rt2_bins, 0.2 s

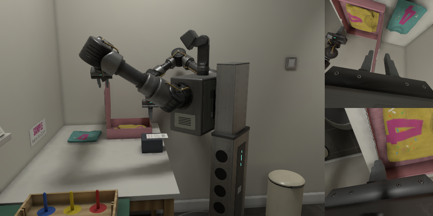R 511 -138 88, 0 0 -100, 74 67 0, 0. L 552 225 342, 43 -48 -76, 74 67 0, 30. Base. Camera -615 1251 534, 58 -79 -21, -80 -59 0

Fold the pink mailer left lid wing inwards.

0 129 128 126 128 128 128 254 132 123 120 128 128 128 185 128 128 128
